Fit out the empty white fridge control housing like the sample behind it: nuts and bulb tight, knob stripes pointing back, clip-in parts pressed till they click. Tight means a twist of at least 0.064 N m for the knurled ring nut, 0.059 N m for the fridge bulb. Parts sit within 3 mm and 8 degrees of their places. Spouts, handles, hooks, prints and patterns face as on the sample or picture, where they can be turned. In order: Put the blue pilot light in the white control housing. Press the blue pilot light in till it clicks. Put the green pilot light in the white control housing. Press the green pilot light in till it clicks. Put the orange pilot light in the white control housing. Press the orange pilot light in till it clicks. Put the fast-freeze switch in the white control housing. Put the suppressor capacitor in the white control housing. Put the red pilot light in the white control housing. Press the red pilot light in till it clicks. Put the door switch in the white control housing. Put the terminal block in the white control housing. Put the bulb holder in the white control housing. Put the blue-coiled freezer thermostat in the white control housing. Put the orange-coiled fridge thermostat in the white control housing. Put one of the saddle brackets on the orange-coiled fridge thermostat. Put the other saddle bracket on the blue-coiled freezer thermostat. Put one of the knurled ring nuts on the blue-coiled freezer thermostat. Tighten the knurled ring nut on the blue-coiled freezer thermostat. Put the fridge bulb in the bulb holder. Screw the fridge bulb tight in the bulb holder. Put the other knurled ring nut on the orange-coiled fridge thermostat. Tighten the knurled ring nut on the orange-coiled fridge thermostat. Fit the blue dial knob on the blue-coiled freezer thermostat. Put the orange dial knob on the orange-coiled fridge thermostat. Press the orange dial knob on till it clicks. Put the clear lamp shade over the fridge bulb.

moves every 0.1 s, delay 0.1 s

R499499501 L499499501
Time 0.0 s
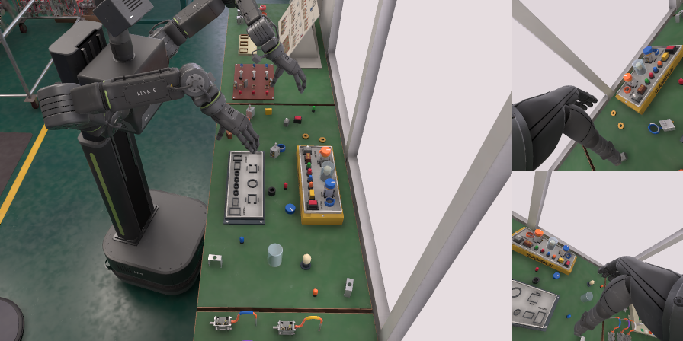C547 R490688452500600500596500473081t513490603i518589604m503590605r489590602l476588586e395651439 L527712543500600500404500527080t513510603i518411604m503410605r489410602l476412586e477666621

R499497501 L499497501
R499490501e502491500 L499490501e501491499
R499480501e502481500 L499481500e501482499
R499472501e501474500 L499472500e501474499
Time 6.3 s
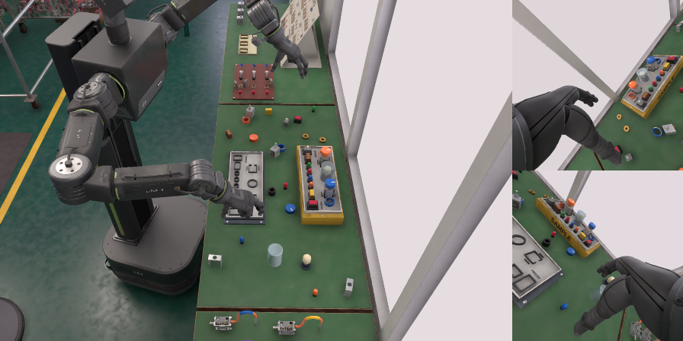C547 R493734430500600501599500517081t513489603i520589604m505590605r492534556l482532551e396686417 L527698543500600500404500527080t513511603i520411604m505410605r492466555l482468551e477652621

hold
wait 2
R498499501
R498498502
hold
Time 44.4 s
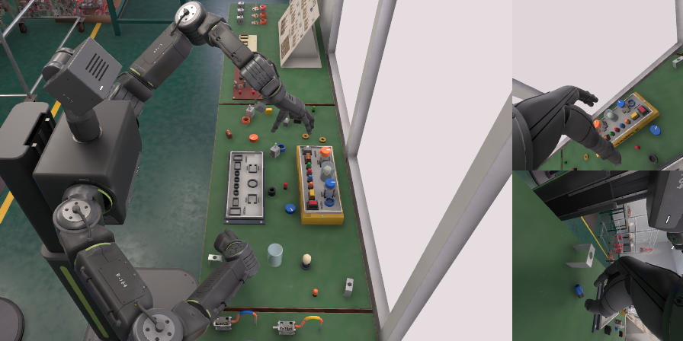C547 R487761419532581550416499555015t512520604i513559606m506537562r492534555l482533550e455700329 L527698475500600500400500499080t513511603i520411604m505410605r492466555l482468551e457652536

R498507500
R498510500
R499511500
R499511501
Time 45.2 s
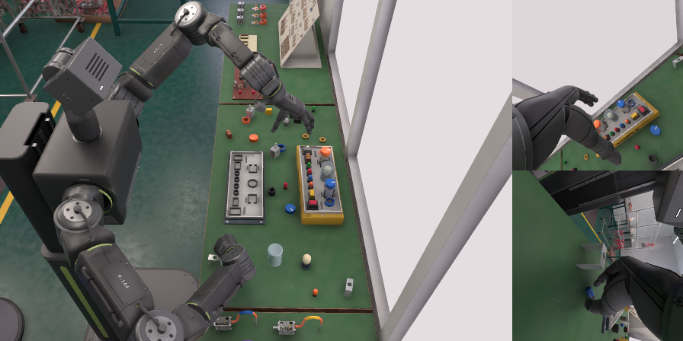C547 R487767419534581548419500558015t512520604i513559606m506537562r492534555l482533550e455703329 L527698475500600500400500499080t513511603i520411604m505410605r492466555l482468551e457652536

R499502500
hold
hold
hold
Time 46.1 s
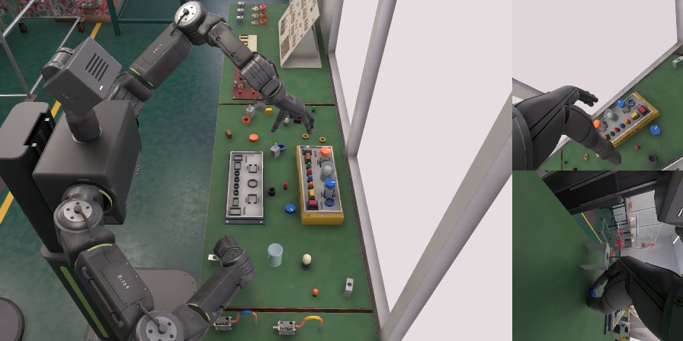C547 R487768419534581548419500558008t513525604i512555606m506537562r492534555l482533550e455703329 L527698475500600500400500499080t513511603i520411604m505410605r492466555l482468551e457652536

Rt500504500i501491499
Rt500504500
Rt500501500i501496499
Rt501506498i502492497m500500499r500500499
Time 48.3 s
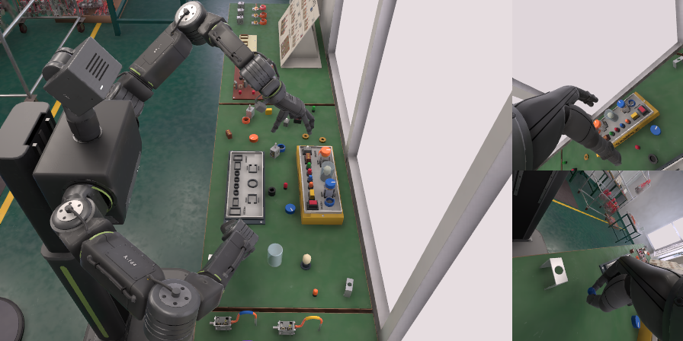C547 R487760422513599506459500591002t513528604i513548606m506537555r491535548l482535544e465687338 L527698475500600500400500499080t513511603i520411604m505410605r492466555l482468551e457652536

R503500506495533529500t500506498i500494498m500500499e509498512
R503501505498532530500t500507498i500493498m500500501r500500501l501500501
R503501504501532530500t500506498i500494498
R502502503504532529500t501507498i501493498
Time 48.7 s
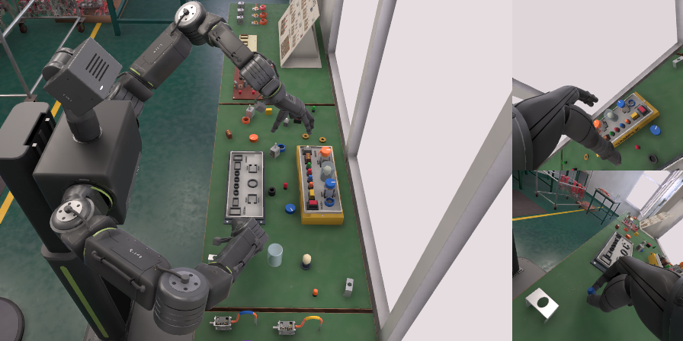C547 R488760424477597500500500600002t513528604i513548606m506537554r491536548l482535543e468685342 L527698475500600500400500499080t513511603i520411604m505410605r492466555l482468551e457652536

R501503502507533528500t501506498i501494498m500500501r500500501e490526488
R501504501510533528500t501507498i501493498
R501506500513533527500t501508498i501492497e479540479
R500508499515531524500t501510497i501490496m500500499r500500499l500500499e474545479
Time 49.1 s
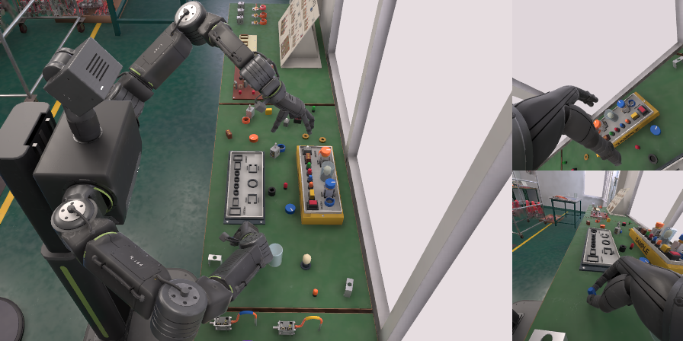C547 R487761426448583522539500592002t513528604i513548606m506537555r491535549l482535544e466693339 L527698475500600500400500499080t513511603i520411604m505410605r492466555l482468551e457652536

R499510498515527520500t501511497i502489496e470547480
R499509498512520514500t501512496i502489496m500500498r500501498e475536486
R499506499t502513496i502488496e485522493
R499502500502505503500t501511497i501490497
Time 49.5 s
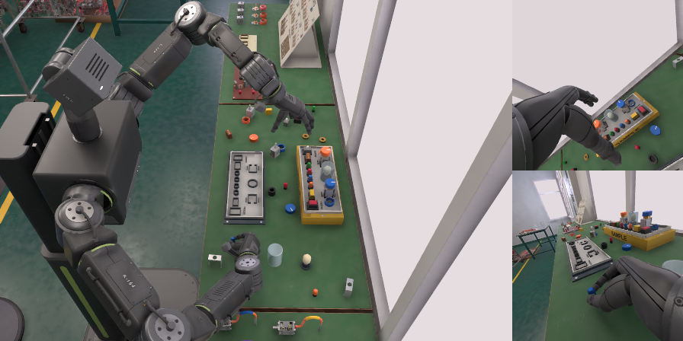C547 R488763426441561553568500574002t513528604i513548605m506537554r492536548l482535544e456708332 L527698475500600500400500499080t513511603i520411604m505410605r492466555l482468551e457652536

Rt501507498i501493498
R499500501500500500500t501505498i501494498m500500501r500499501
Rm500500502l500500501
Rr500499502
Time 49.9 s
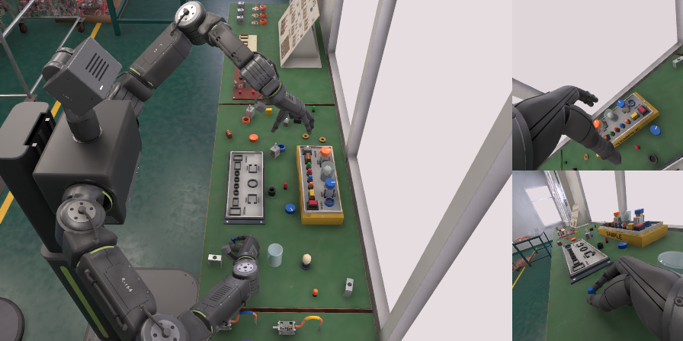C547 R488764427442558557571501571002t513528604i513548606m506537553r492536548l482535543e455710331 L527698475500600500400500499080t513511603i520411604m505410605r492466555l482468551e457652536

Ri501495498m500500502
R499499500
hold
R498499501
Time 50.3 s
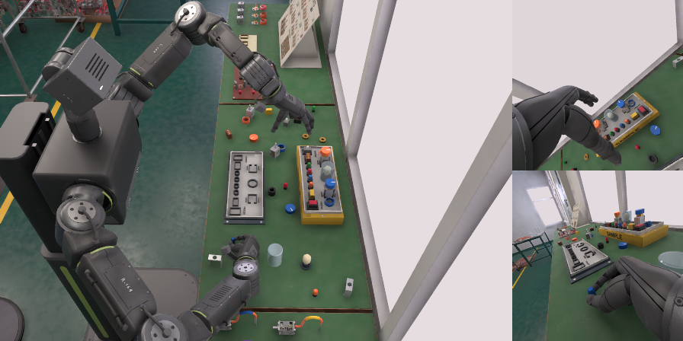C547 R488764427442558557570501571002t513528604i513548606m506537556r492535549l482535544e455710331 L527698475500600500400500499080t513511603i520411604m505410605r492466555l482468551e457652536

R498499501
hold
hold
R499501500
R499504500500500501500
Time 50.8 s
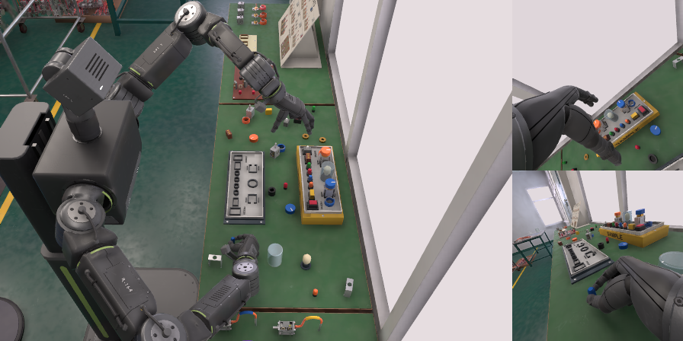C547 R487764427442558557570501571002t513528604i513548605m506537556r492535549l482535544e455710331 L527698475500600500400500499080t513511603i520411604m505410605r492466555l482468551e457652536

R499505500e499509502
R499506500e498510502
R499505500
R499504500
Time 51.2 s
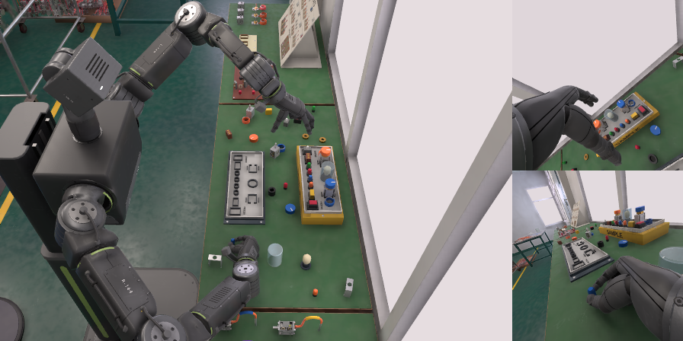C547 R487766427441558557570501571002t513528604i513548605m506537556r492535549l482535544e454712331 L527698475500600500400500499080t513511603i520411604m505410605r492466555l482468551e457652536

hold
hold
hold
Rt499503499i500497499 Lt500495501i500508501m500506500
Rt499500500i499500500 Lt500489501i500514501m500511500
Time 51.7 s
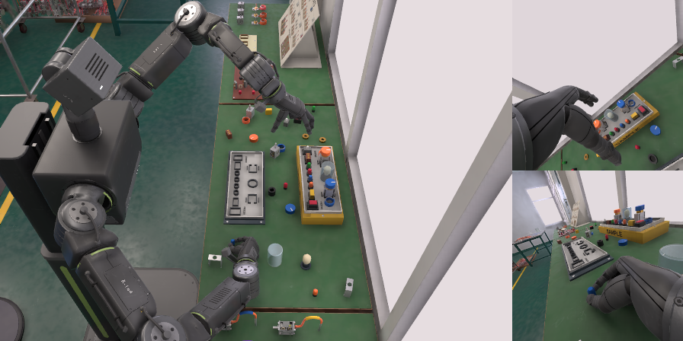C547 R487767427441558557570501571002t514528604i514548605m506537556r492535549l482535544e454713332 L527698475500600500400500499080t513511603i520411604m505411605r492466555l482468551e457652536

Rt500499500i500501500 Lt500489501i500514501m500512500
Rt500498500i500502500 Lt500487500i500511500m500512500
Rt500498500i500503500 Lt500488500i500511500m500512500
R499499501t500497500i500503500 Lt500488500i500511500m500512500
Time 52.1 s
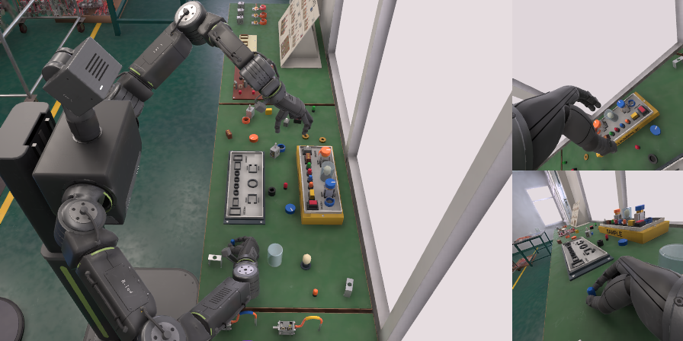C547 R487767427441558557570501571005t513526604i513550605m506537556r492535549l482535544e454713332 L527698475500600500400500499057t513496605i520428606m505425605r492466555l482468551e457652536

Rt500494500i500509500m500500502r500500502l500499502 Lt500487500i500511500m500512500
Rt500495500m500499504r500498503 Lt500489500i500505500m500511500
Ri499506500 Lt500497500i500505500m500505500
Rm500500504r500499503l500500501 Lt500497500m500504500
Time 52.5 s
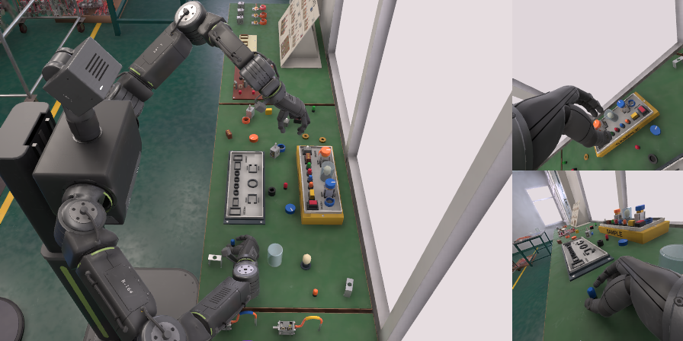C547 R487767427441558557570501571014t513521604i513558605m506537559r492534552l482534546e454713332 L527698475500600500400500499031t513482605i520439606m505439605r492466555l482468551e457652536

Rt499499500l500500501 Lt500498499i500503499m500502499
Rr500500502 Lt501488497i500507498m500506498r500500498l500500498
Rl500500501 Lt500499500i500501500m500501500r499500500l500500499
R499499500r500500502l501499503 Lt500493499i500503500m500503500r500500499
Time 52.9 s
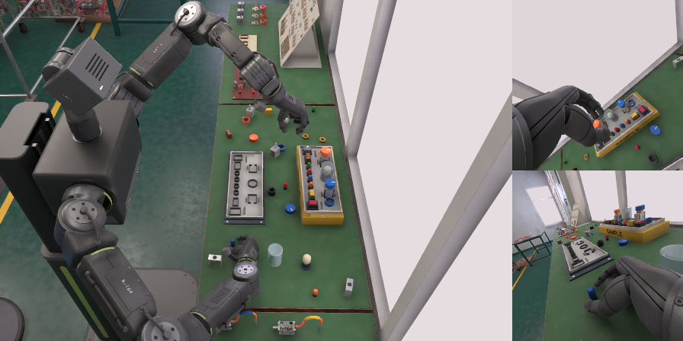C547 R487767427441558557570501571016t513520604i513559605m506537562r492533554l481534547e454713332 L527698475500600500400500499020t513477603i520445604m505444604r492466555l482467550e457652536

Lt499504501i500497501m500497501r500500501l500500501
hold
R499499500 L496494497500501500500
L491485492500503500500
R499492500 L481483481500506500500i500499500
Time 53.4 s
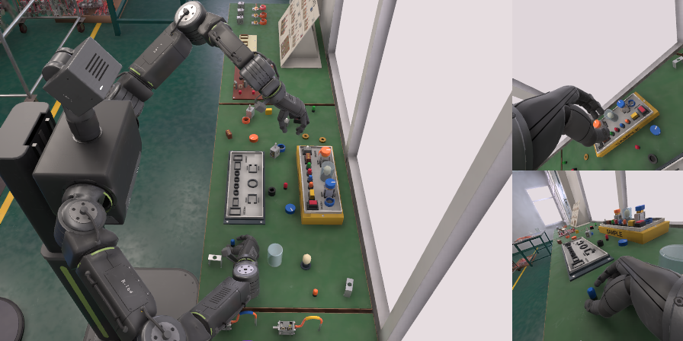C547 R487767427441558557570501571016t512519604i512559605m506537562r492533556l482533550e454713332 L527697474500600500400500500024t512479604i520442605m505442605r492466555l482468550e457652536

R499480500 L469489467500510500500
R499464499499501498500 L461498457500513500500
R498450497497503496500 L457506453500515500500e503492487
R498442492494505494500 L456513454500516500500e505493485
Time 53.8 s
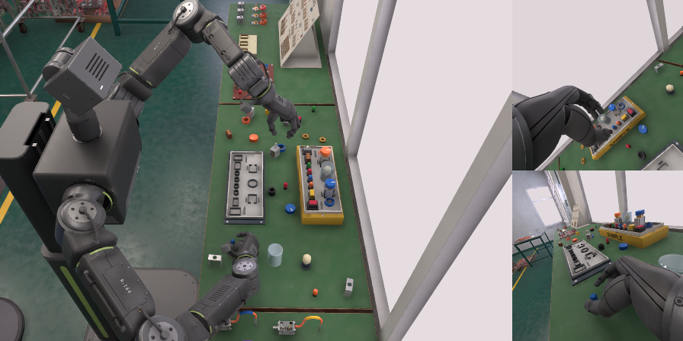C547 R487761427442558557571501571016t512519604i512559605m506537562r492533556l482533550e454710330 L518693464500600500401500510025t512479604i520442605m505441605r492466555l482468550e457649533

R497440485491507492500 L457519455499517500500e508496484
R497442476489508490500 L459526457499517500500e512500483
R497447467487509489500 L461534459499518501500e515504481
R497455459486509489500 L465541463499519501500
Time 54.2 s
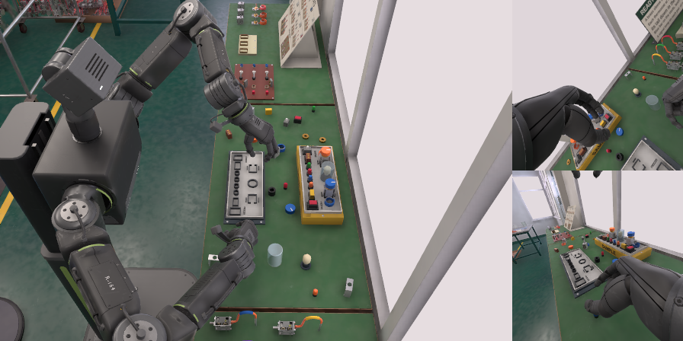C547 R487740421453569555576501565016t512519604i512559605m506537562r492533556l482533550e448694323 L503699448501600501405501530025t512479604i520442605m505441605r492466555l482468550e459647528

R497463454485510489500 L469547467499519501500
R497470451485510490500 L473552472499519500500
R497475449484510490500 L477556477499518500500
R497480447484510491500 L482559482499517500500e524530483
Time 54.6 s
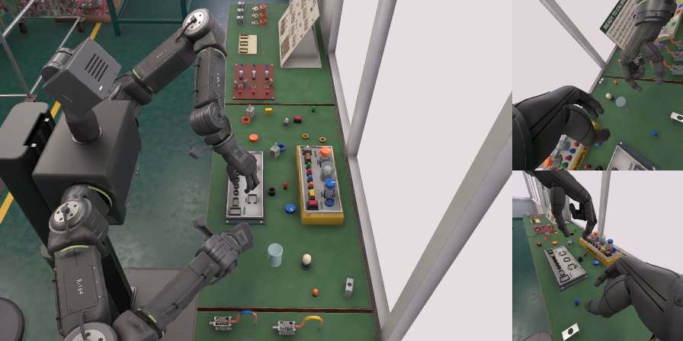C547 R487727405470583546584500555016t512519604i512559605m506537562r492533556l482533550e432686316 L492715435500600500414500551025t512479604i520441605m505441605r492466555l482468550e466652521

R498484446483510491500 L485562487500517501500
R497487445483510492500 L489562491500516501500
R497490443482510493500 L492561494499514500500
R497493442482510493500 L494556497499511500500e515541494
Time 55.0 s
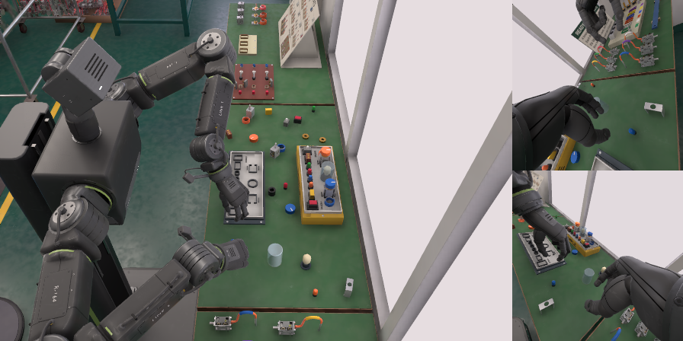C547 R487721386485594532590499544016t512519604i512559605m506537562r492533556l482533550e417689312 L487737429500600501427499568025t512479604i520441605m505441605r492466555l482468550e475664515

R498495441482510494500 L496547499499508500500
R498498441483509495500e474513501 L497532500500506500500
R497502443485508496500e475515501 L498517501
R498508453488506497500
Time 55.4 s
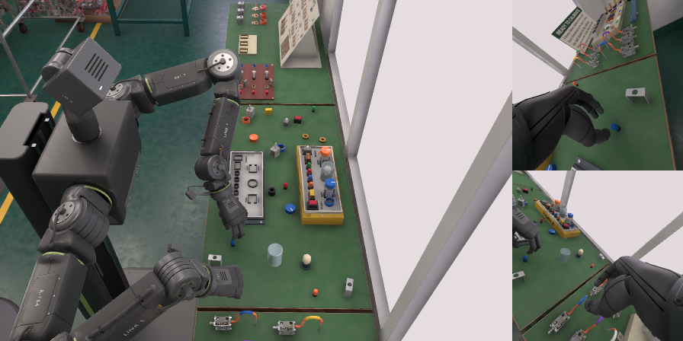C547 R487719364496599513595499532016t512519604i512559605m506537562r492533556l482533550e405693311 L485755428499600500435500576025t512479604i520441605m505441605r492466555l482468550e479677513

R498514467491504498500
R498515482493502499500 L500499501
R499509492
hold
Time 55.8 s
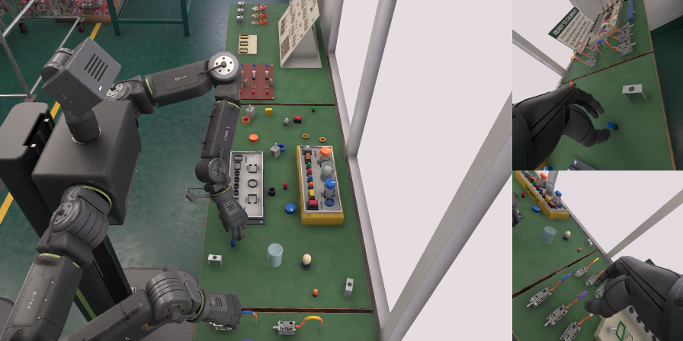C547 R487723350500600502596499526016t512519604i512559605m506537562r492533556l482533550e399697311 L485757428500600500436500577025t512479604i520441605m505441605r492466555l482468550e479678513

R499500500
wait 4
L498499502
hold
hold
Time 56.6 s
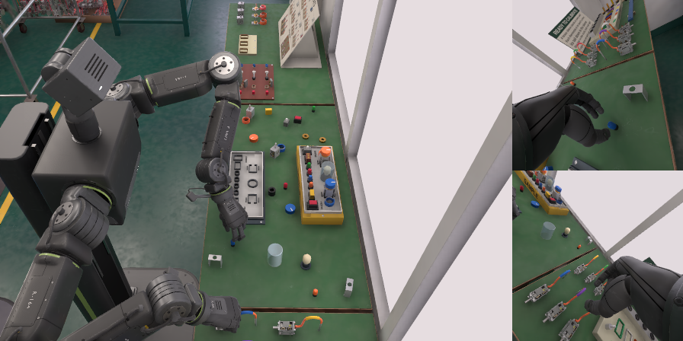C547 R487724349500600500596500526016t512519604i512559605m506537562r492533556l482533550e399697312 L486756428500600500436500577025t512479604i520441605m505441605r492466555l482468550e479678513

hold
L501501499
L502504497
L501507498499500499500
L500511499
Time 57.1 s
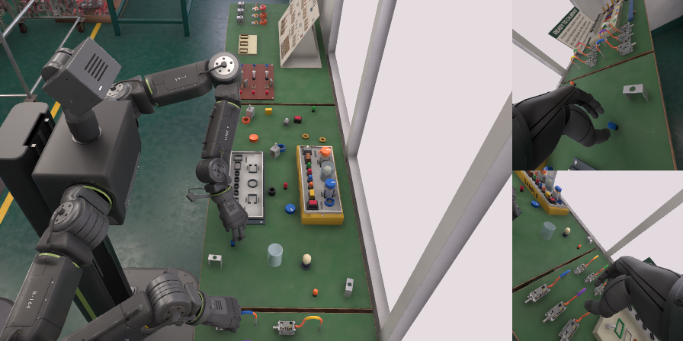C547 R487724349500600500596500526016t512519604i512559605m506537562r492533556l482533550e399697312 L486757428500600500436500577025t512479604i520441605m505441605r492466555l482468550e479678513

L499515501
L499517501500499500500
L499515501
L499512501
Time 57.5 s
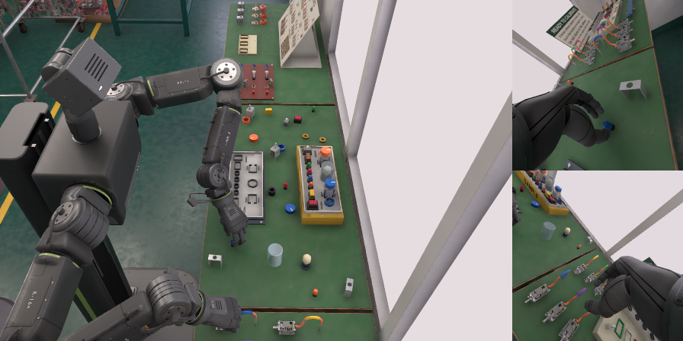C547 R487724349500600500596500526016t512519604i512559605m506537562r492533556l482533550e399697312 L486762427500600499436501577025t512479604i520441605m505441605r492466555l482468550e480683512

hold
hold
L499500501
hold
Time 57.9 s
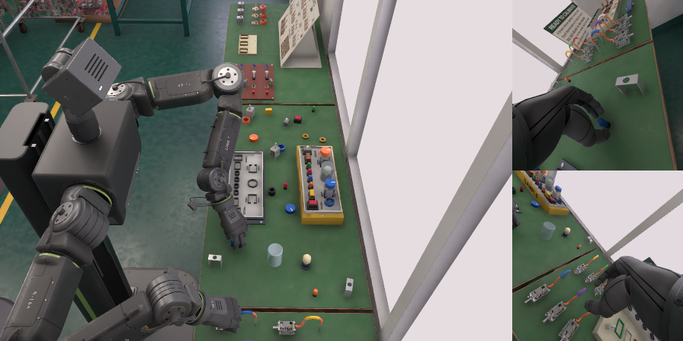C547 R487724349500600500596500526016t512519604i512559605m506537562r492533556l482533550e399697312 L486765427500600500435500576025t512479604i520441605m505441605r492466555l482468550e481686512

hold
Lt500496500i500505500m500505500
hold
Li500505500m500505500
Lt500497500i500505500m500505500
Lt500497500i500505500m500505500
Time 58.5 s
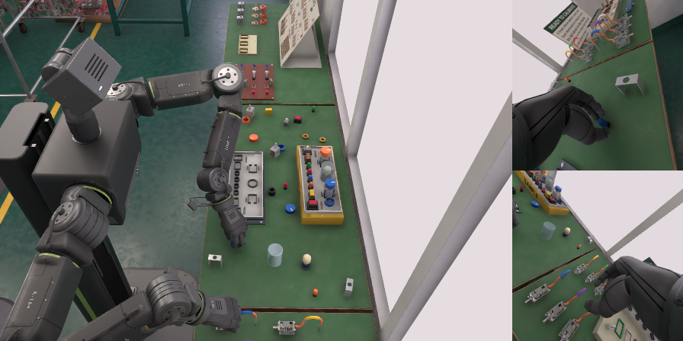C547 R487724349500600500596500526016t512519604i512559605m506537562r492533556l482533550e399697312 L486765427500600500435500576017t512476604i520446605m505446605r492466555l482468550e481686512

Li500505500m500505500
Lt500497500i500506500m500505500
Lt500497500i500505500m500505500
Lt500496500i500506500m500505500
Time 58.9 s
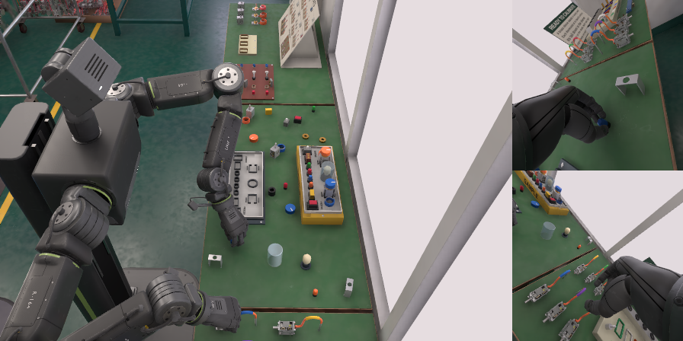C547 R487724349500600500596500526016t512519604i512559605m506537562r492533556l482533550e399697312 L486765427500600500435500576009t512473604i520452606m505452605r492466555l482468550e481686512

Lt500498499i500502499m500501499
Lt501492498i499503498m500503498r500500499l500499498
Lt502487496i498505497m499505497r500500497l501500498
L499498501t502486496
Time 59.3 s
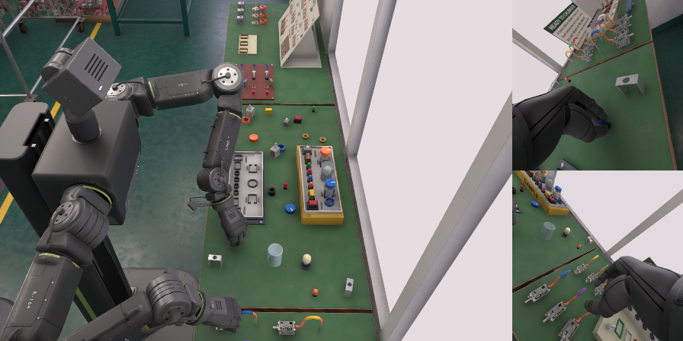C547 R487724349500600500596500526016t512519604i512559605m506537562r492533556l482533550e399697312 L486765427500600500435500576006t512473604i520455606m506453605r492466555l482467550e481686512

L499494501i499507498m499507497l501500498
L499488501r500500498l501500498e499487499
L499481501t501488496r500500498
L499481501i498507497r500500498l500500498
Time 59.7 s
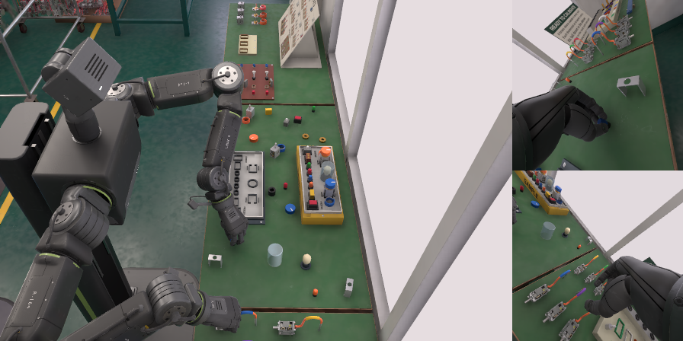C547 R487724349500600500596500526016t512519604i512559605m506537562r492533556l482533550e399697312 L486763427500600500435500576004t513471604i520455606m505454605r492466552l483467547e480684512

hold
L499495501r500500498l500500498
hold
hold
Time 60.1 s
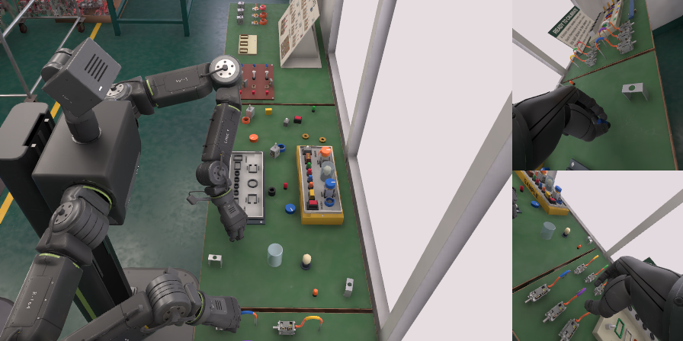C547 R487724349500600500596500526016t512519604i512559605m506537562r492533556l482533550e399697312 L486759427500600500435500576004t513471604i520455605m505454605r492467550l482467545e480680513

L499491512r500499498l500499499
L499485525
L499484544e481481542
L499489557
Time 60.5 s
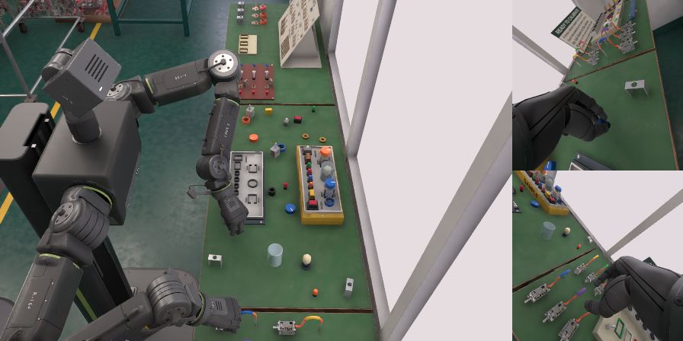C547 R487724349500600500596500526016t512519604i512559605m506537562r492533556l482533550e399697312 L486755433500600500435501576004t513471604i520455605m505454605r492466548l482466544e478678516

R499499502 L500493566
L500497568e458501567
L499499569e450512567
L499501568501501501500e443522565
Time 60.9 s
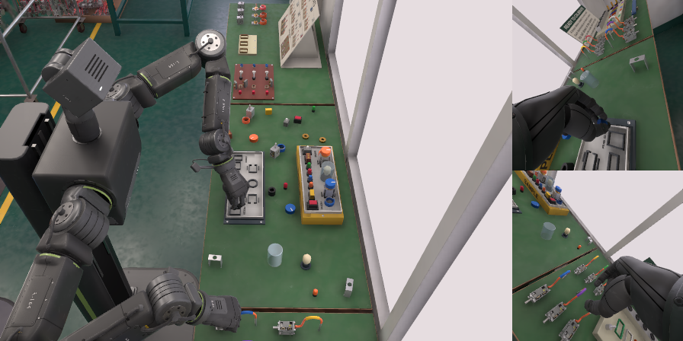C547 R487724350500600500596500526016t512519604i512559605m506537562r492533556l482533550e399697312 L486753455500600499435501576004t513471604i520455605m505454605r492466548l482466544e467674537

L499505565e440528557
L499509560t500488496r500499499l500499499e443529544
L499514545e456525531
L499517529e474520516
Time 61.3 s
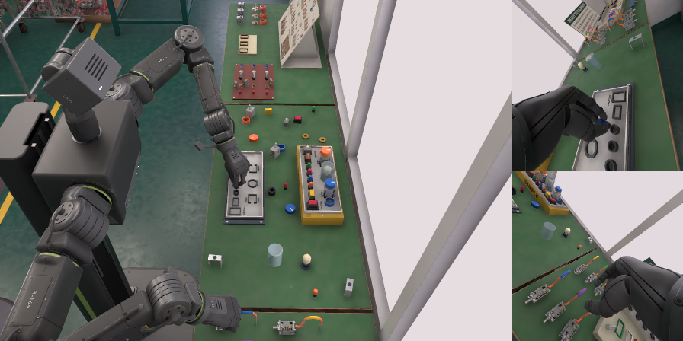C547 R487724350500600500596500526016t512519604i512559605m506537562r492533556l482533550e399697312 L486755478500600499436500577004t513471604i520456605m505454605r492465547l482466543e446683559

L499513513
L500507505
hold
hold
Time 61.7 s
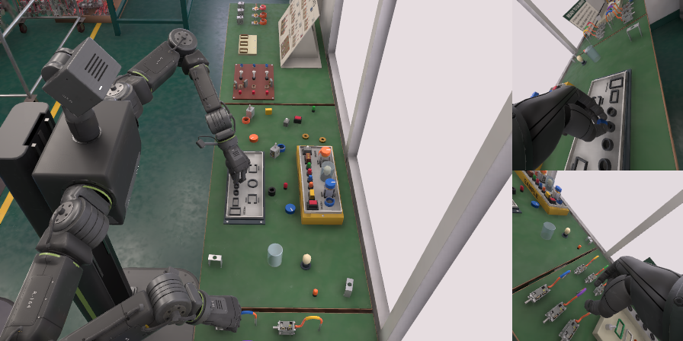C547 R487724350500600500596500526016t512519604i512559605m506537562r492533556l482533550e399697312 L486759483499600500436500577004t512471604i520456605m505454605r492465547l482465543e439689563

hold
L499502500500500499500
L499505500
L499507500
L499508500
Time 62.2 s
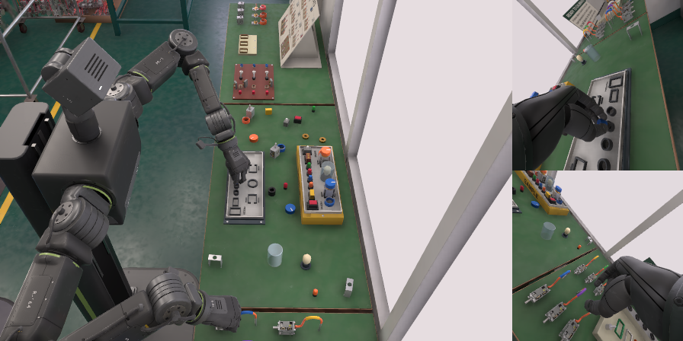C547 R487724350500600500596500526016t512519604i512559605m506537562r492533556l482533550e399697312 L486760483500600500436500577004t512471604i520456605m505454605r492465547l482465543e439689563

L499507500
L499507500
L499507501
L499507501
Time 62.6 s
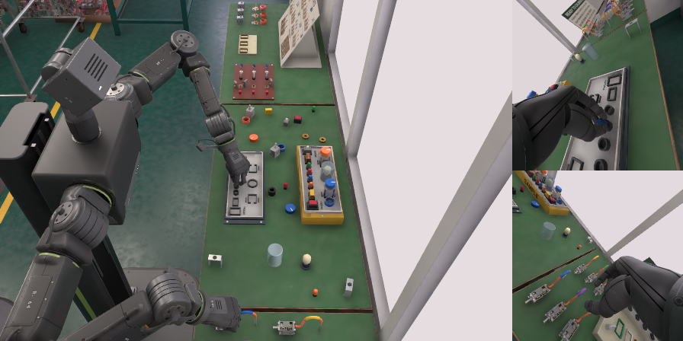C547 R487724350500600500596500526016t512519604i512559605m506537562r492533556l482533550e399697312 L486763482500600500436500577004t512471604i520456605m505454605r492465547l482465543e440690562

hold
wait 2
L499501501t500493498i499503499m500503499
L499499501t500499500i500500501m500500501
Lt500501500i500499500m500499500
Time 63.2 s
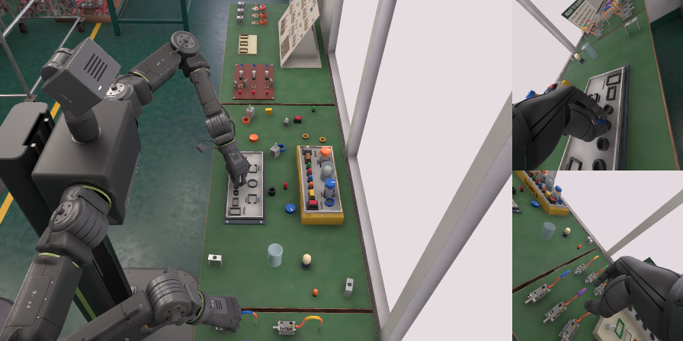C547 R487724350500600500596500526016t512519604i512559605m506537562r492533556l482533550e399697312 L486763483500600500436500577004t512471604i520456605m504454605r492465547l482465543e440690562

L499498501t500502500i500499500m500498500
L499493500t500502500i500498499m500498499
L499487500t500503500i500497500m500497500
L501485498t500508500i500487500m500490500r500501503l500500502
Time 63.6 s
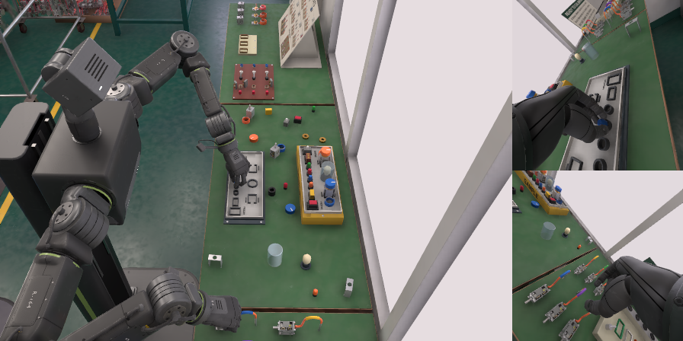C547 R487724350500600500596500526016t512519604i512559605m506537562r492533556l482533550e399697312 L486762483500600500436500577008t512474604i520454606m504452605r492465547l482465543e440690562

L502487496m500489500l500501503
L506492493t500505500m501492500r500501506l500502505
L508496490
L507499492r500501503l500500503
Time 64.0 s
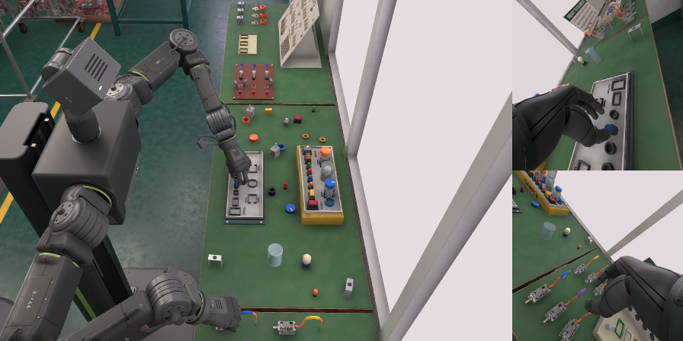C547 R487724350500600500596500526016t512519604i512559605m506537562r492533556l482533550e399697312 L487758481500600500436500577026t512481604i520442606m505442605r492466550l482466546e441688562

L504502495m500499500r500500503l501500502
L501504498l501500502
L500506500
L499507501
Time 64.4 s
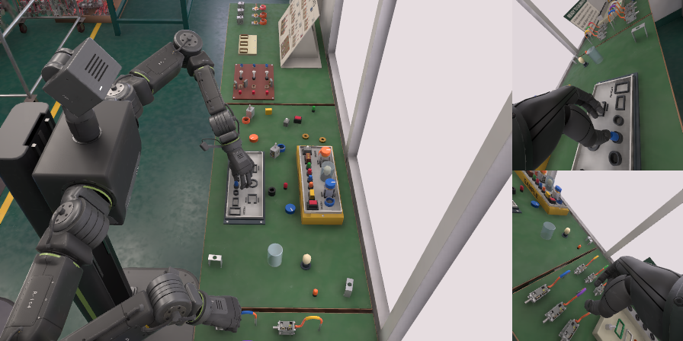C547 R487724350500600500596500526016t512519604i512559605m506537562r492533556l482533550e399697312 L490758479500600500436500577028t512481604i520441606m505441605r492466555l482467549e444688560

L499508502
L498509502t501499500
L499512502
L499512503
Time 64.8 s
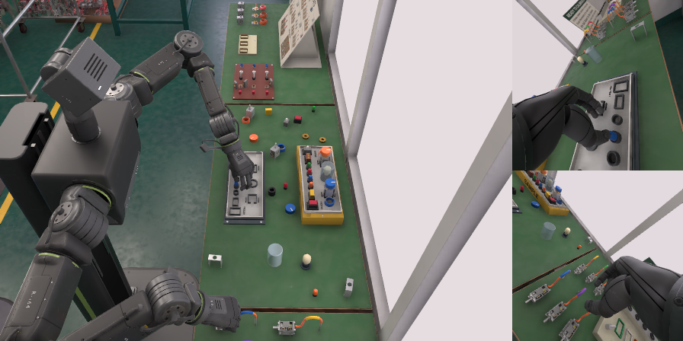C547 R487724349500600500596500526016t512519604i512559605m506537562r492533556l482533550e399697312 L489760479500600500436500577028t512481604i520441606m505440605r492466555l482467550e445689560

L500512503499499500500
Lt503500501
hold
Lt503501502
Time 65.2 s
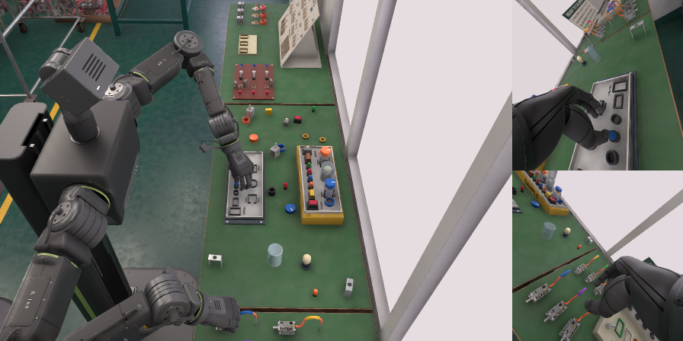C547 R486724349500600500596500526016t512519604i512559605m506537562r492533556l482533550e399697312 L489760479500600501436499577027t511480603i520441606m505440605r492466555l482467550e445689560

hold
Lt504501502
Lt504501502
Rt500497501i500504501m499500504
Rt500488502i501514502m499502518 Lt505501502
Rt500478501i504523500m498519536
Rt500475498i506522498m499545538 Lt505502501
